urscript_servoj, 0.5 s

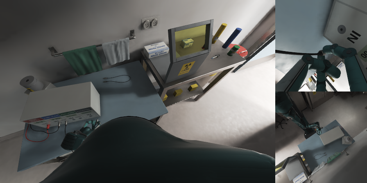R joints -64 2 108 -10 -108 84, 334 228 61, 71 -28 -65, 59 -27 76, 21, tips 0 30 106, 11 7 149, -12 7 149. Torso joints 713. Base. Camera 96 -15 793, 50 -11 -86, -22 -98 0
servoj([-1.1215, 0.0335, 1.8856, -0.1754, -1.8811, 1.4662])
rq_move(218)
set_thumb([0.000, 0.030, 0.106])
set_index([0.011, 0.007, 0.149])
set_middle([-0.012, 0.007, 0.149])
set_torso([0.713])
set_base([0.000, 0.000, 0.0000])

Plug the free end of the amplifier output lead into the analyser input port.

servoj([-1.2589, 0.2231, 1.7522, -0.1927, -1.9123, 1.2892])
rq_move(244)
set_index([-0.005, -0.003, 0.138])
set_middle([0.004, -0.003, 0.138])
set_base([0.000, 0.000, -0.0001])
